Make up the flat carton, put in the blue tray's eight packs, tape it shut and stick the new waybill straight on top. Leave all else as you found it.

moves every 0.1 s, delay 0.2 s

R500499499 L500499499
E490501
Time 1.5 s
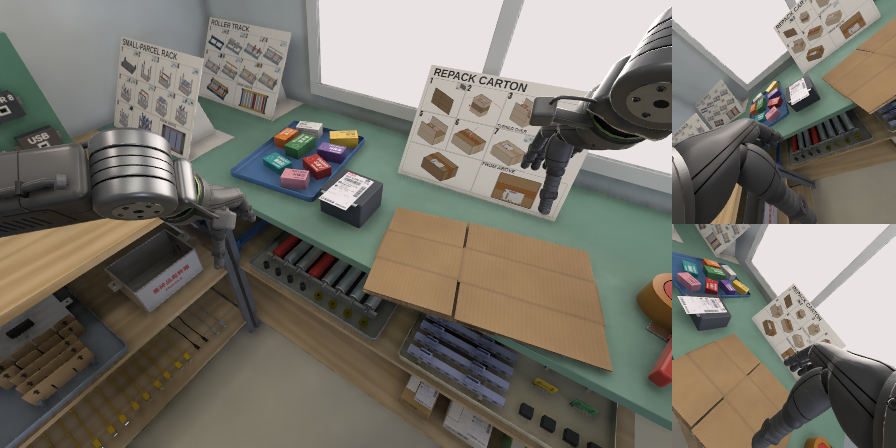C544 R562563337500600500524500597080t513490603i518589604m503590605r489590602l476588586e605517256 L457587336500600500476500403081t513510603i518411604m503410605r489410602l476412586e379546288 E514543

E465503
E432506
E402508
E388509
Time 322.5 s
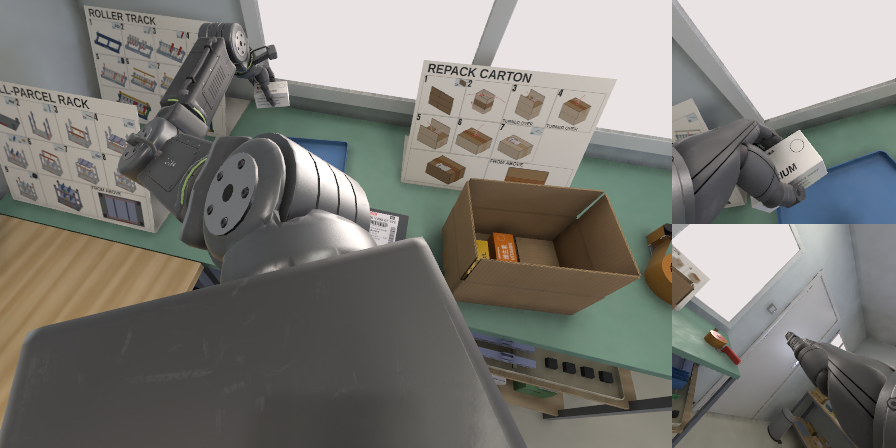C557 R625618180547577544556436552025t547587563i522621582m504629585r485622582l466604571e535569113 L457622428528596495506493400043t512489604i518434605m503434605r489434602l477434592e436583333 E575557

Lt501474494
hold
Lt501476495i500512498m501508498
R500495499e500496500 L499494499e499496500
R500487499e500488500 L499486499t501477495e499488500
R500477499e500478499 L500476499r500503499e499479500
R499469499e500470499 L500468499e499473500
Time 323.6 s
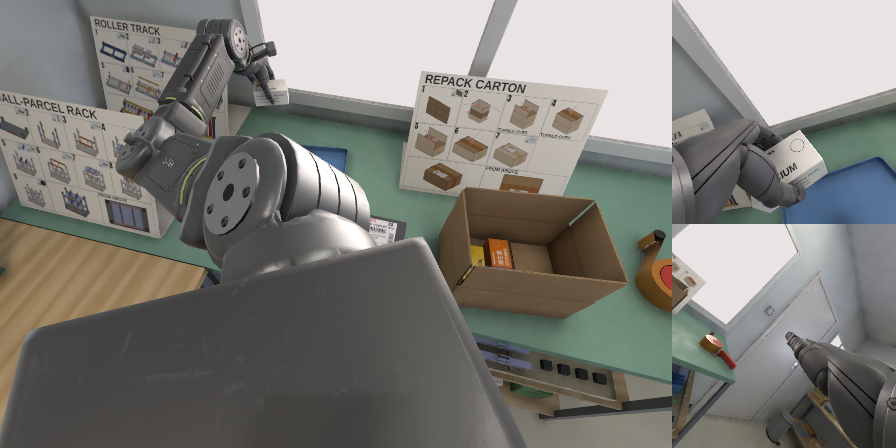C557 R625616179547577544556436552025t547587563i522621582m504629585r485622582l466604571e535569112 L457620428528596495506493400043t513489604i517434605m503434605r490434602l477434592e435583333 E575557

R500482499e500480501 L500481499e501477500
hold
R500497499
hold
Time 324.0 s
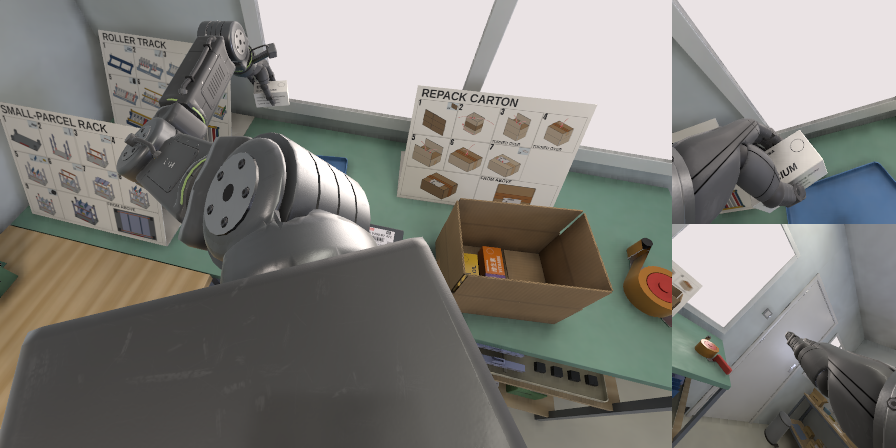C557 R625618179547577544556436552025t547587563i522621582m504629585r485622582l466604571e535569113 L457622428528596495506493400043t513489604i517434605m503434605r490434602l477434592e435583333 E575557

hold
L503499497500502500500
L521501486502509499500
L542504472504517498500
L559505460506524498500
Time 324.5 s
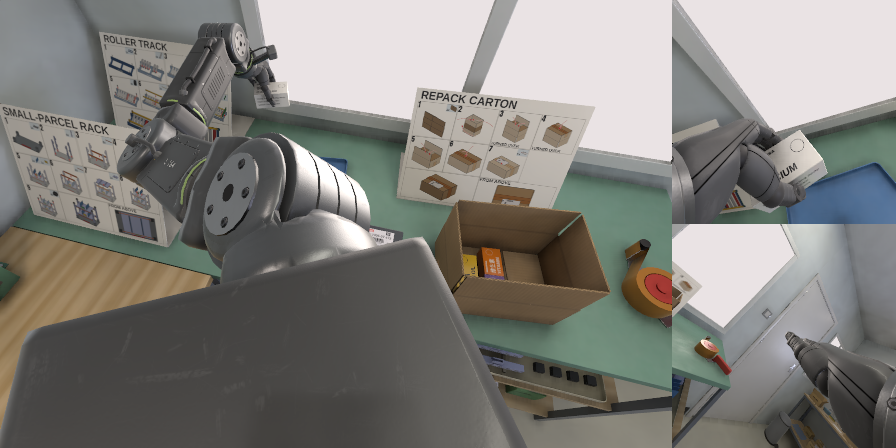C557 R625618180547577544556436552025t547587563i522621582m504629585r485622582l466604571e535569113 L458622428528596495506493400043t513489604i517434605m503434605r490434602l477434592e435583332 E575557

L568505454507527497500
L571504452507528497500
L572504452507528496500
L571503452507528497500
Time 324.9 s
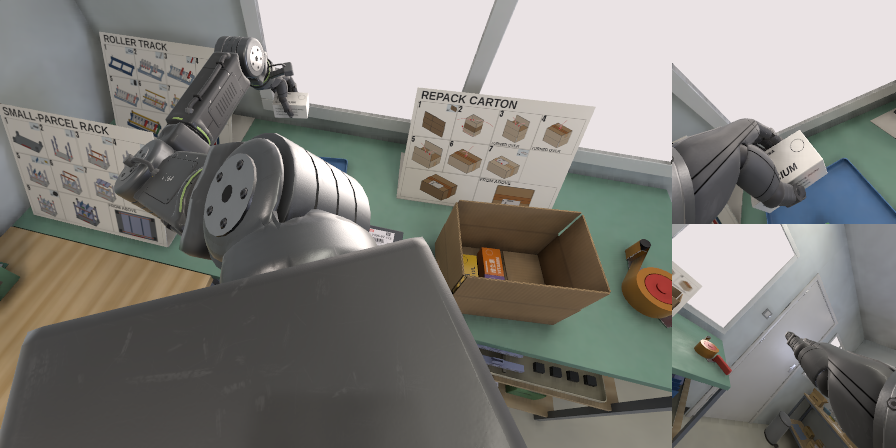C557 R625618179547577544556436552025t547587563i522621582m504629585r485622582l466604571e535569113 L472624418528596494485499401043t513489604i517434605m503434605r490434602l477434592e434588326 E575557

L571502452507527497500
L571500452508526498500e504509494
L571499451508525498500
L571498450508525498500
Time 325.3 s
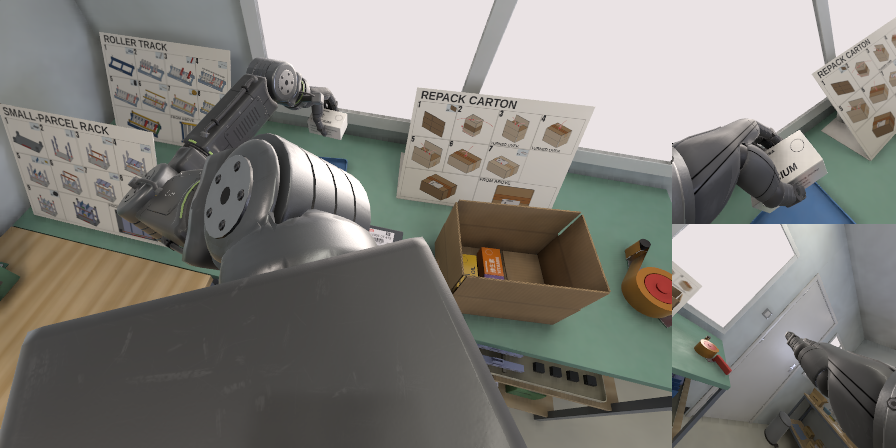C557 R625618180547577544556436552025t547587563i522621582m504629585r485622582l466604571e535569113 L495625403529596494457507410043t513489604i517434605m503434605r490434602l477434592e434594321 E575557

L570497449508524499500
L570496449509523499500
L569496449509523500500
L569496449509522500500
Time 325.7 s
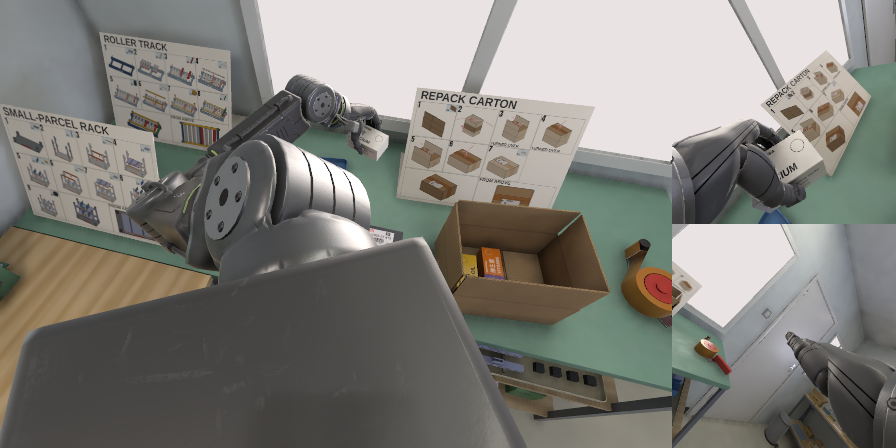C557 R625618180547577544556436552025t547587563i522621582m504629585r485622582l466604571e535569113 L517625388528596495435515426043t513489604i517434605m503434605r490434602l477435592e436596321 E575557

L569496449509522501500
L569497448509522501500
L568497448509522501500
L568499448510522501500
